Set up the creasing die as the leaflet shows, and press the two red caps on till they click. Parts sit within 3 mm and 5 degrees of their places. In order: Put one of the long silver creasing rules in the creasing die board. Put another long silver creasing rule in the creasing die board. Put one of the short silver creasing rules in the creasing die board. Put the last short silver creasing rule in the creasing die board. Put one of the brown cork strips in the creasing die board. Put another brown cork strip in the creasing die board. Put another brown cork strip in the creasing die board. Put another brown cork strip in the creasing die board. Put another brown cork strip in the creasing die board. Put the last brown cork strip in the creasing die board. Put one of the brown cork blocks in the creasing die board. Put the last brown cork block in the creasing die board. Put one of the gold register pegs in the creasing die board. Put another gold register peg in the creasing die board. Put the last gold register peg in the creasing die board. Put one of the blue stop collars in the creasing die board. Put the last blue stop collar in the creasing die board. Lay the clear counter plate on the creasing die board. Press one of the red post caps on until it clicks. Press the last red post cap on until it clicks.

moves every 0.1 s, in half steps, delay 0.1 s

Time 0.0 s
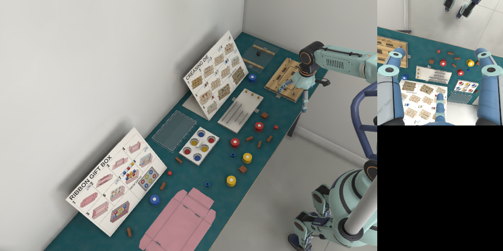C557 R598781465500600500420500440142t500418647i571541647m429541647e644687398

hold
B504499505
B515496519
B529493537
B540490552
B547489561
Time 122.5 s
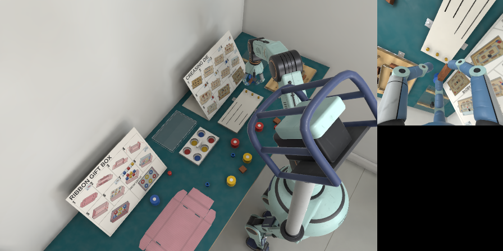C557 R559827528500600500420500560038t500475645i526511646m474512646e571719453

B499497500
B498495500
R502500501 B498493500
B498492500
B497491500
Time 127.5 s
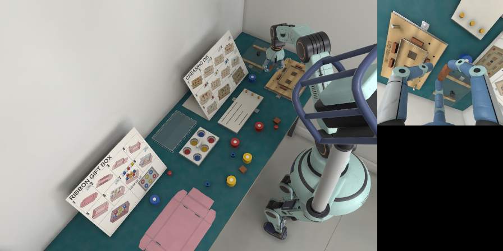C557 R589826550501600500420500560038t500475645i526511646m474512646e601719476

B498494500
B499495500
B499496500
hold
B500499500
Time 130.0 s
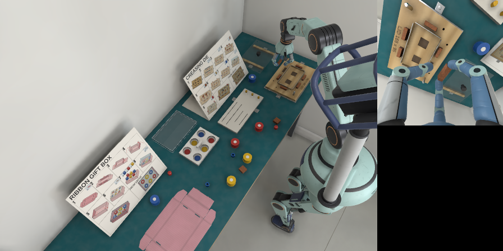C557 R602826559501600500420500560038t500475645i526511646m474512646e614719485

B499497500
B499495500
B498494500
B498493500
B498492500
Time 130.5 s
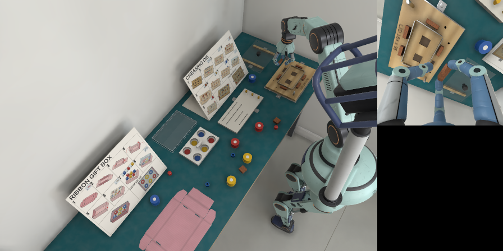C557 R604826561501600500420500560038t500475645i526511646m474512646e616719487

B497491500
B497490500
B497490500
B497490499
B497491499
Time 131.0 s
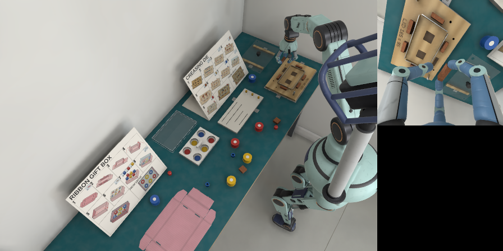C557 R609826564501600500420500560038t500475645i526511646m474512646e621719490

B497491500
B497492501
B498493500
B499494500
B499496500
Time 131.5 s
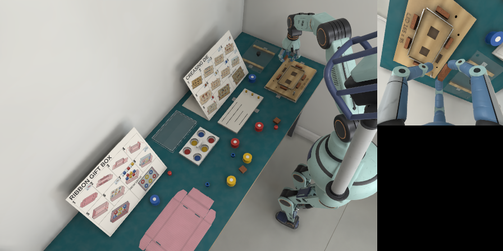C557 R612826567500600500420500560038t500475645i526511646m474512646e624719493

B499497500
hold
B499499500
B499497500
B498494500
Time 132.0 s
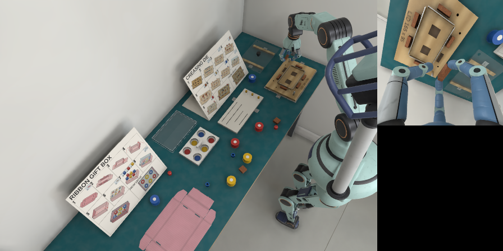C557 R613826567501600500420500560038t500475645i526511646m474512646e625719494

B498492500
B498492500
B498493500
B498495500
hold
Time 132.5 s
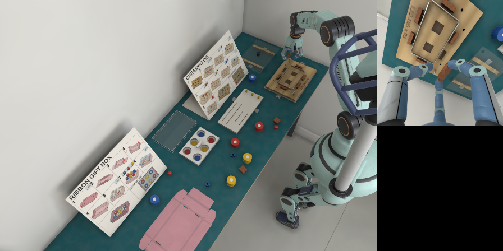C557 R616826570500600500420500560038t500475645i526511646m474512646e628719496

hold
hold
hold
hold
hold
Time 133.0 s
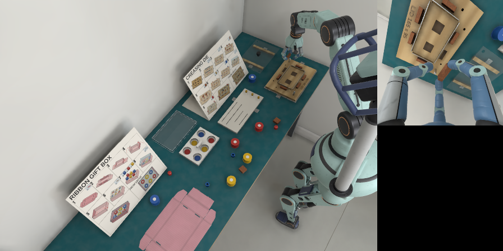C557 R616826570501600500420500560038t500475645i526511646m474512646e628719496

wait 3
R500502500
R500508500
R502526501
R502548501
R502570501500498500500
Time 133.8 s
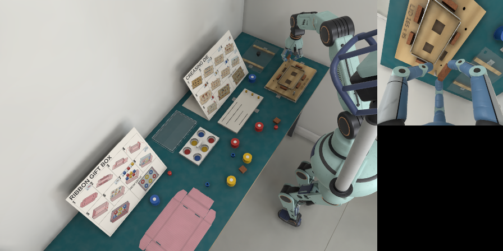C557 R617832570501600500420501560038t500475645i526511646m474512646e628722498

R502584501
R502576501
R500560500
R500534500
R500514500
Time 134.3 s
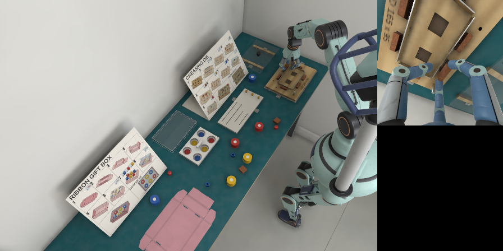C557 R617849570501600500419501559038t500475645i526511646m474512646e627732504

hold
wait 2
R500500500
R500504500
R497506501499502502500
R496508503
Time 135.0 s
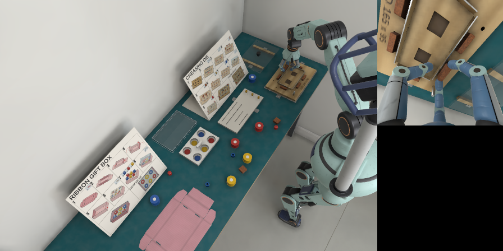C557 R617850570500600500420500560038t500475645i526511646m474512646e627732504

R496508503500502500500
R497510501
R500510500
R500510500
R500510500
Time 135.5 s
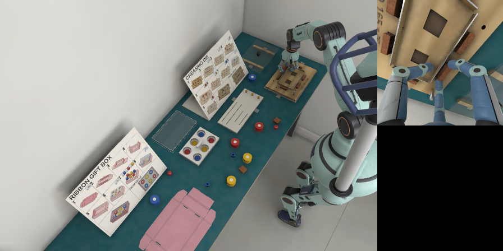C557 R616853570500600500420500560038t500475645i526511646m474512646e627734505

R500510500
R500508500
R500506500
hold
hold
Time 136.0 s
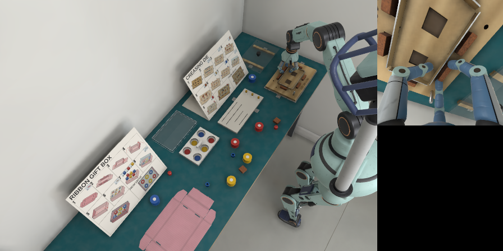C557 R616854571500600500420500560038t500475645i526511646m474512646e627735505

Ri492499498
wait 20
R500502500i493499498m507499498
R500500500t500497500i497502499m503501499
Rt500492501i502505500m499504500
Rt500491502i504506501m497505501
Ri504505501m497504501
Ri504504501m497503501
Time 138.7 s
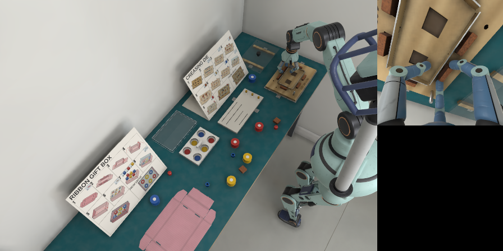C557 R616854571500600500420500560048t500468646i528515646m472516646e627735505

Rm497503501
Rt500499500
R500500500
R500496500
R500482500m498501500
R499466497t500501500i500499500m500499500
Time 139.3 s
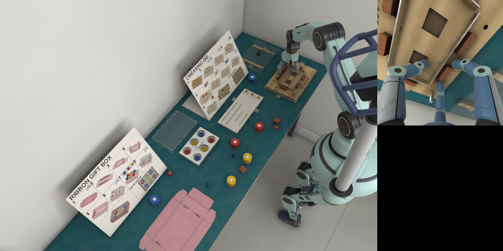C557 R616853570500600500420500560055t500465647i531518647m469519647e627734505

R493458483500498500500t500505499i495496499m506496498
R484460465500494500500t500502500i497498500m504497500
R470474441500490500500t500505498i493496498m507496498
R457488417500488500500t500499500i499500500m500500501
R449496399498486499500
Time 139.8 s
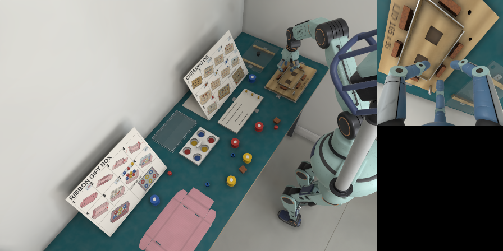C557 R611845561500600500417500556044t500470646i526515646m474515646e623722496

R445500393498484499500t500498501i502501501m498501501
R446500391499484502500
R446500391499484502500
R446500391498484499500
R444500390498482499500
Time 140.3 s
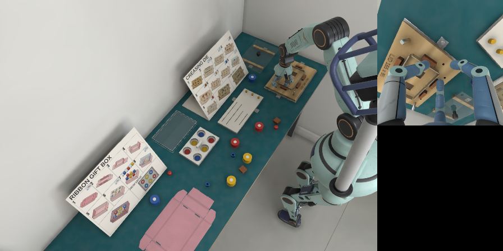C557 R597844532500600501410500543048t500468647i527516647m473516647e615710482

R443500389497482501500
R444500390497484501500
R446500391497484501500
R445502388499484502500
R444500390500484500500
